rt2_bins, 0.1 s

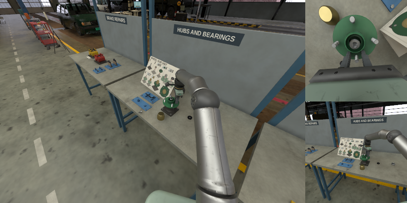R 715 147 107, 0 1 -100, 97 23 0, 32. Camera 14 170 698, 73 17 -66, 23 -97 0

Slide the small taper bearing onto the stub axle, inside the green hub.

0 128 128 131 128 128 128 180
